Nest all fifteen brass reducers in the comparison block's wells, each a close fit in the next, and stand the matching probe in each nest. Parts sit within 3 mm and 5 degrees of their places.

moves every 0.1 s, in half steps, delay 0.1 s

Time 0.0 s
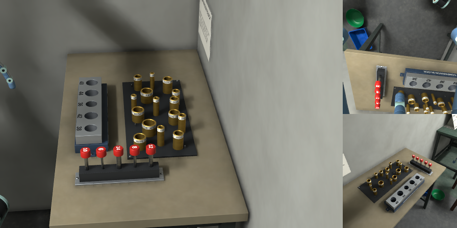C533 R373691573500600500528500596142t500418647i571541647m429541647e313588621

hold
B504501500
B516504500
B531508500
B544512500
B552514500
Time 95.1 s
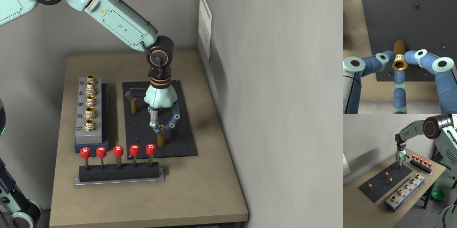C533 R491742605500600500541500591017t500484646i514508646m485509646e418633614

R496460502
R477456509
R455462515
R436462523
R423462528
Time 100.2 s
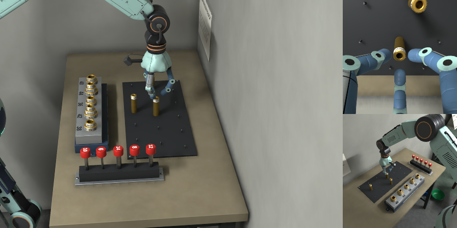C533 R487736647500600500541500591029t500478647i519511647m481512647e415627634

hold
R500512500
R502524500
R502526500
R500522500t500505500i495497500m504497500
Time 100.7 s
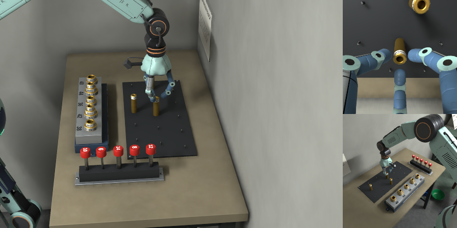C533 R487739647500600500541500591029t500478647i519511647m481512647e415628634

R498514500
R500506500t500505500i495497500m504497500
Rt500505500i495497500m505497500
R500500500t500505500i495497500m505498500
Rt500502499i498499499m502499499
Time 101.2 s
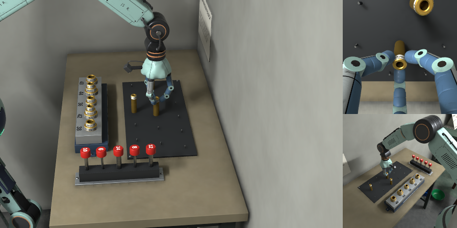C533 R487742647500600500541500591017t500484647i514508648m485508647e417630634

Rt500504497i493496496m506497496
Rt500508495i489494493m510494494
Rt500509496i488493493m511493494
R500494500t500509496
R500472500
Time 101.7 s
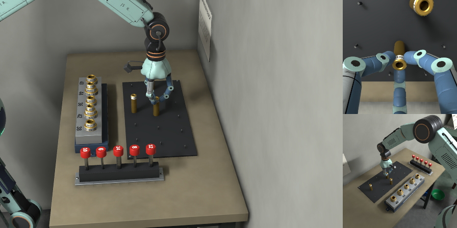C533 R487742647500600500541500591015t500484646i513508647m486508646e417630634

R498444502
R483424510
R464422518
R443436530
R426452540
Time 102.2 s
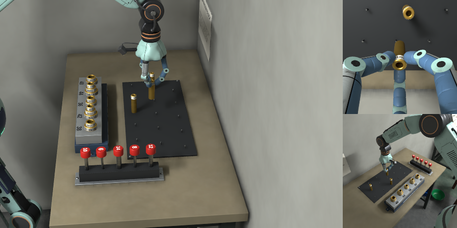C533 R482725650501600500541499591015t500484646i513508647m486508646e409620635

R414466543
R410476546
R409482548
R409486548
R408490546
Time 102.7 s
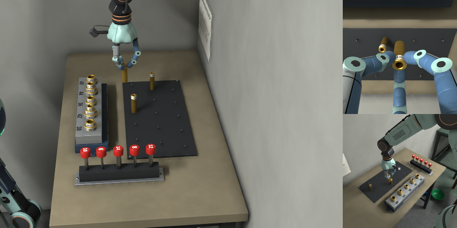C533 R458718663501600500541500591015t500484646i513507646m486508646e393606638

R408492546
R410498546
R414504545
R439516533
R466524518
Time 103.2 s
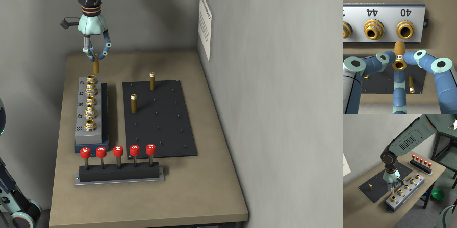C533 R434718675501600500541500591015t500484646i513507646m486508646e379598640

R485516508
hold
hold
hold
R500506500
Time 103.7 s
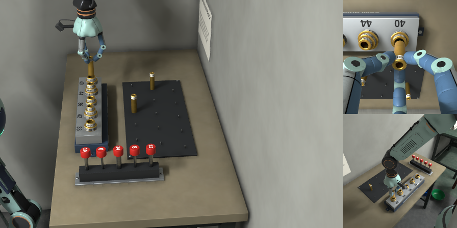C533 R431720677500600500541500591015t500484646i513507646m486508646e379598641

R500512500500500498500
R500514500
R500514500
R500522500
R500532500
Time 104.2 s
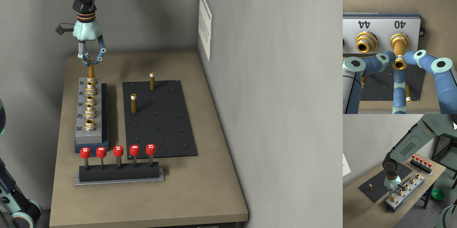C533 R431724677501600500541500591015t500484646i513507646m486508646e381599642

R500540500
R500542500
R500536500
R500524500
R500512500
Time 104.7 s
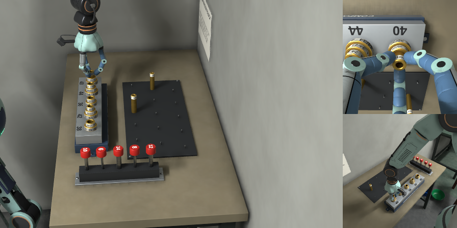C533 R431734677501600500541500591015t500484646i513507646m486508646e387603646

hold
hold
Rt500506497i492495496m509495495
R500494500t500502499i497498499m503498499
R500470500t500499500i501501500m499501500
R504448498t500497500i503502500m497502500
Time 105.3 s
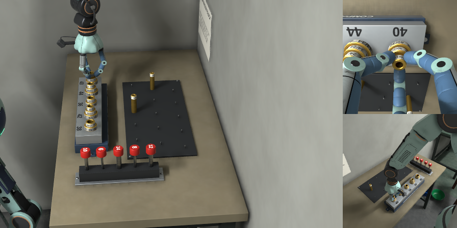C533 R431735677501600500541499591016t500484647i513507647m486508646e387603646

R522448484t500495500i504502500m496503500
R547462469t500495500i505503500m496502500
R570484456m497502500
R585502445t500499500i501501500m499500500
R590514440500500502500t500501500
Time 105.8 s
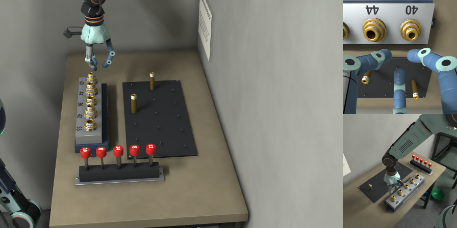C533 R440724671501600500541499591027t500478647i518511647m481511647e385601640

R588520440m501500500
R587528444
R581534447
R560540459
R536540476
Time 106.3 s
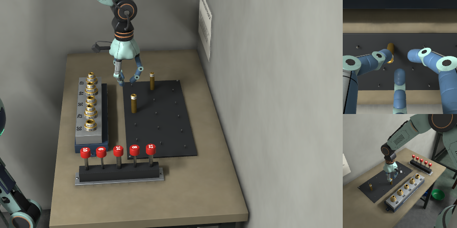C533 R464730655499600501541499591027t500479647i518511647m481511647e401612636

R515526490
R504510498
hold
R498500500
R500500500
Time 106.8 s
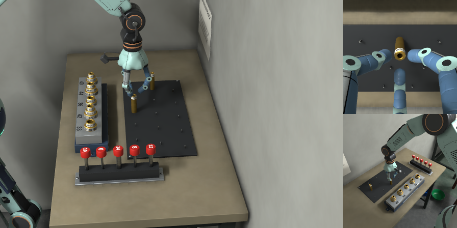C533 R469736651500600500541500591027t500479647i518511647m482511647e405616635

R500512500
R500524500
R498526500
R500520500t500505500i495497500m504497500
R500512500
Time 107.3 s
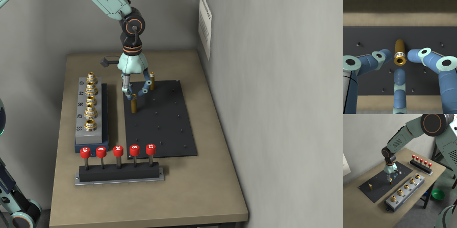C533 R468740651500600500541500591027t500479647i518511647m482511647e407618636

R500506500t500505500i495497500m504497500
Rt500505500i495497500m505498500
Rt500505500i495497500m505498500
Rt500502499i497498498m503499499
Rt500504497i493495495m506496496
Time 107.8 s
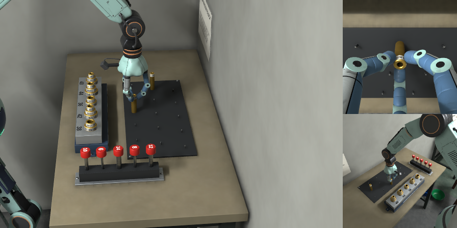C533 R469742651500600500541500591015t500485647i513508648m486508648e408619636

Rt500508495i489493492m511494493
Ri488493493m511494493
R500496500i489495494
R500472500
R498446498
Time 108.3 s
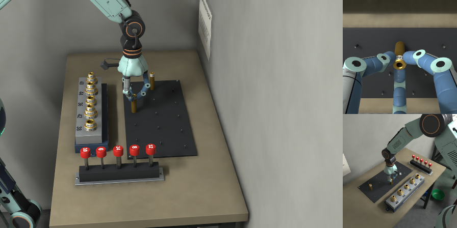C533 R469742651500600500541500591013t500485646i512506646m487507646e408619636

R488432483m510494495
R474434463
R461446440
R452458425
R445466419
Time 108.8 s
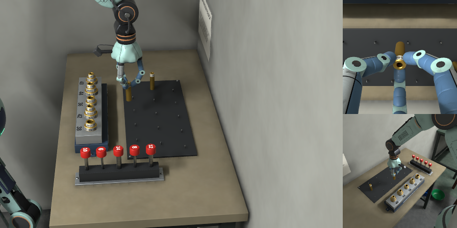C533 R463726643501600500541499591013t500486646i512507646m487507646e397608631

R443470416
R442476414
R442480414
R442486414
R447494419
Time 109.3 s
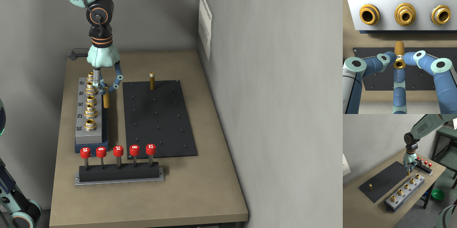C533 R446718618501600501541499591013t500486646i511507646m487507646e380597620

R462508442
R476520466
R490516485
hold
Ri491493495m510494494
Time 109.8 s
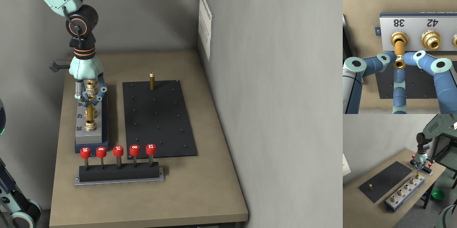C533 R439720607500600501541499591013t500486646i511507646m487507646e378596617

hold
hold
R500504500
R498508500
R498510500
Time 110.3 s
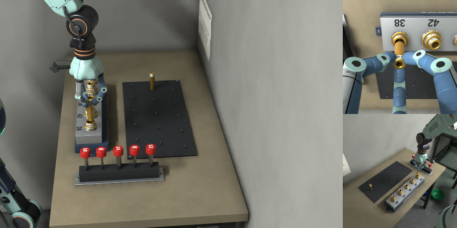C533 R439721607500600500541500591012t500485646i512507646m487507646e378597617

R500514502
R500524502
R500532500
R500540500
R500544500
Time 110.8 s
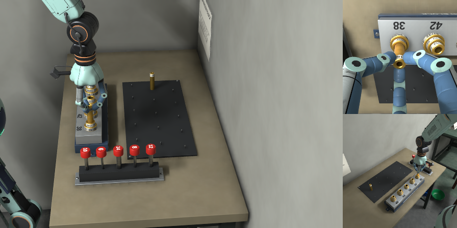C533 R438727607500600500541500591012t500485646i512507646m487507646e382599617

R498538500
R500526500
R500512500
hold
hold
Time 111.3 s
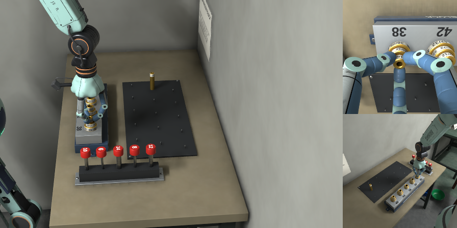C533 R439735607500600500541500591012t500485646i512507646m487507646e388602615

Rt500507497i493496496m507495496
R500494500t500502499i497499499m502498499
R500470500t500499500i501500500m499501500
R503450506t500497500i503501500m498502500
R513450527t500495500i504502500m496502500
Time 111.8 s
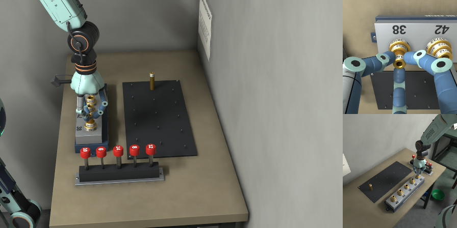C533 R439731607500600500541500591016t500484646i513508647m486508646e386601616

R528464551i504503500m497502500
R540480574i504502500
R550490589i502501500
R553498595
R551504595
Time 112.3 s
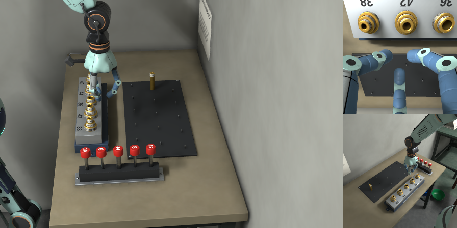C533 R448724625500600500541500591024t500479646i518510646m483510646e385600622

R549508595
R551510595
R550510593
R550510593
R551512595
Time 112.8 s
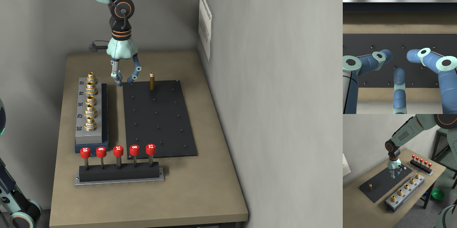C533 R462726651500600500541500591024t500479646i518510646m483510646e396607633

R551514595
R550516593
R550516593
R550520593
R545524586
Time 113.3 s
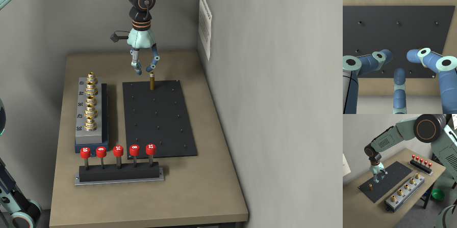C533 R476729677500600500541500591024t500479646i518510646m482510646e407620646

R535530565
R522532538
R510520517
hold
hold
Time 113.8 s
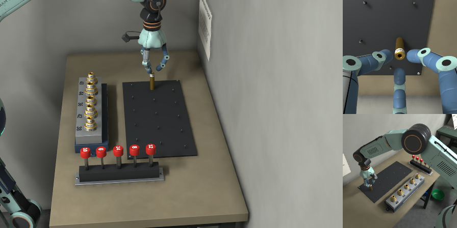C533 R483736690500600500541500591024t500479646i518510646m482510646e414633655

hold
R500512500
R500524500
R500528498
R500522498t500505500i496498500m503498500
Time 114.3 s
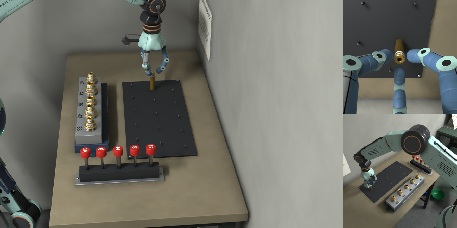C533 R483739690500600500541500591024t500479646i518510646m482510646e414634656

R500514500
R500506500t500505500i496498500m504498500
Rt500505500i496498500m504498500
Rt500505500i496498500m504498500
Rt500501500i500499500m504498500
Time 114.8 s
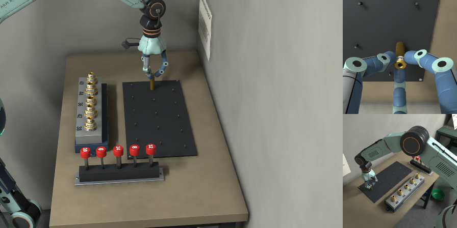C533 R483742689500600500541500591014t500486647i513508647m487508646e415636656

Rt500502499i496498498m503498499
Rt500505497i492495495m507496496
Rt500508496i490494494m508495495
R500496502t500506497i492496496m507497496
R500470502
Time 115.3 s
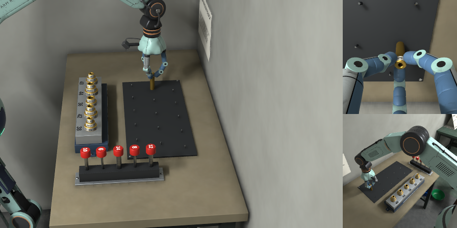C533 R483742689500600500541500591011t500487646i513507646m488506646e415636656

R498444498
R482436482
R466438465t500506497i492495496m508496496
R448450447t500507497i490494495m509495495
R434460433t500508496i489494494m510495494
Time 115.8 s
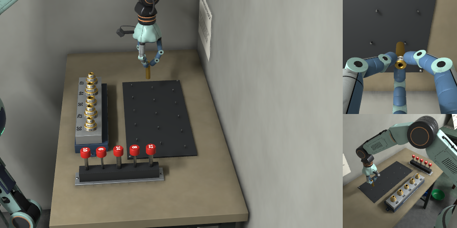C533 R478727685501600501541499591011t500487646i513507646m488507646e409626652

R426468426
R426474426
R424478426
R426480426
R425482424
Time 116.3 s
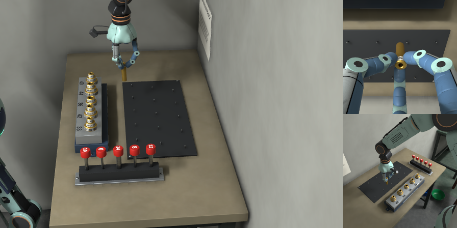C533 R457720664501600501541499591011t500488646i512507646m488507646e394607640

R425486424
R425490424
R430496429
R448510447
R469520469
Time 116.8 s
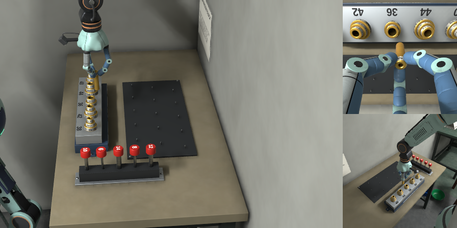C533 R438718645501600501541499591011t500488646i512507646m488507646e377596629

R487516487
hold
hold
hold
R500504498500500502500
R500510496500500504500
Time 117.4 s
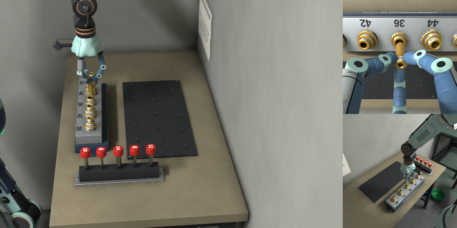C533 R435721642500600500541499591011t500488646i512507646m488507646e376595628

R502514498
R500514500
R498522500
R500532500
R500540500
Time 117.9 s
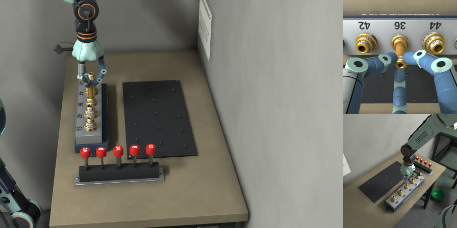C533 R435725641499600501541500591011t500488646i512507646m488507646e380597628

R500544500
R500536500
R500524498
R500512498
hold
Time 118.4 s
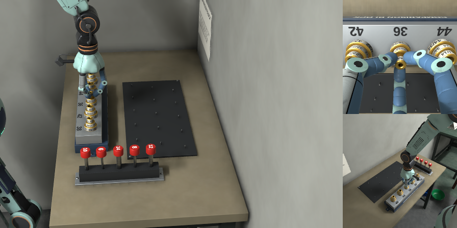C533 R435735641498600501541500591011t500488646i512507646m488507646e387601630

hold
Rt500505498i492496496m507497497
R500492500t500502499i497498499m503499499
R500472500t500499500i501501500m499500500
R502452498
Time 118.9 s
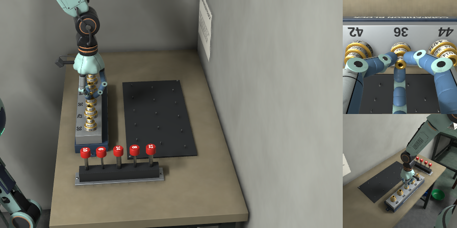C533 R435735641499600501541500591012t500487646i513507646m488507646e387601630

R514450480t500498500i502501500m498501500
R530458459t500496500i503502500m497502500
R545472437t500488500i509505500m491505500
R554482422m492505500
R557490415
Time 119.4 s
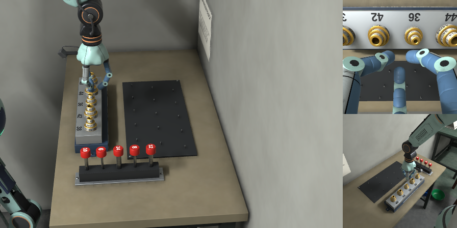C533 R441723633499600501541500591023t500481646i517510647m483509646e382598626

R559494417
R559498417
R557500417
R559500415
R559502415498500498500
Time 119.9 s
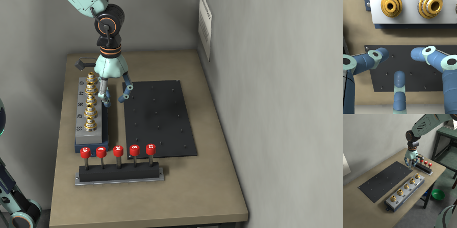C533 R457721610498600501541500591036t500474646i523513647m478513646e391604617

R557504417
R557504417
R559506417
R559508417
R558512419500500496500
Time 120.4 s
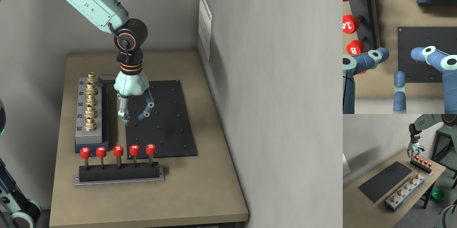C533 R473722587498600501541500591036t500474646i523513647m478513646e402615607

R552518424
R538524444498500498500
R523526467
R511518487
hold
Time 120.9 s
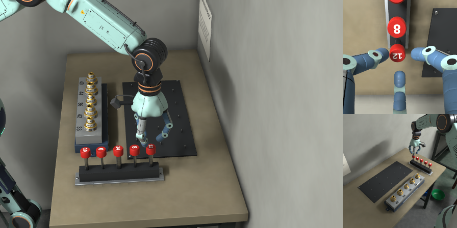C533 R485727569499600501541500591036t500474646i523513647m478513646e411629598

hold
hold
R500516500
R500532500
R500536500
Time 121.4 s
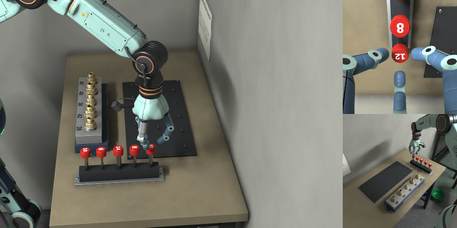C533 R485729569500600500541500591036t500474646i523513647m478513646e412630597

R500532502t500504500i496498500m504498500
R500522502
R500510500t500504500i496497500
Rt500504500i496497500m504498500
Rt500504500i496497500
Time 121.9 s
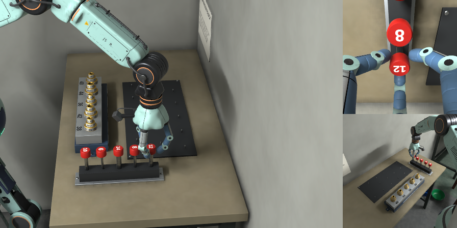C533 R485736569500600500541500591028t500478646i519511647m481511646e414634597

Rt500502500i495498500m504498500
Rt500502499i496498498m503498498
Rt500505497i492496495m507496496
Rt500508496i489494494m511494494
R500496500i490494495
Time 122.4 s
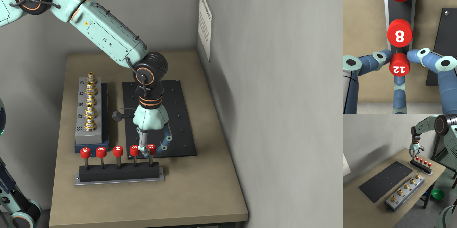C533 R485736569500600500541500591023t500480646i517510646m483510646e414633597

R500474500
R500448500
R500432500
R498430502
R486446518
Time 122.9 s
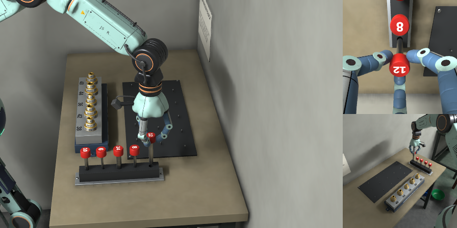C533 R485725569500600500541500591023t500480646i517509646m483510646e411629598

R470462535
R452472556
R439474567
R435476571
R436478573
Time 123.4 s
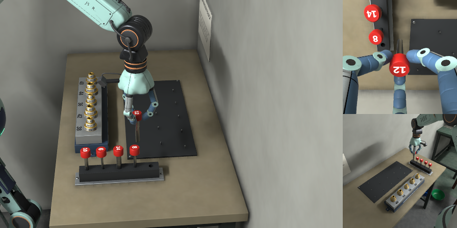C533 R473715582500600500541500591023t500480646i517509646m483510646e401615605

R436478575
R434480574
R434480574
R436482573
R436484575
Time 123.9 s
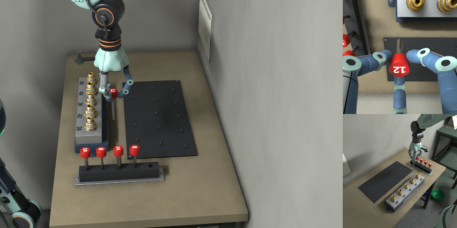C533 R456710602501600500541500591023t500480646i517509646m483510646e386601615

R436486575
R436492573
R441498567
R457508549
R475518529
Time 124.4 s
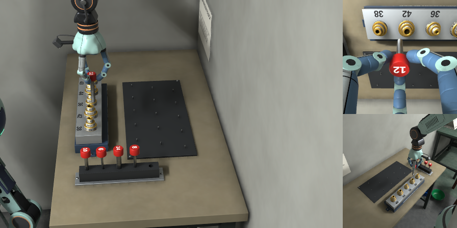C533 R439708622500600500541500591023t500480646i517509646m483510646e370593622

R491516511
R498506502
hold
hold
R500510500
R500520500
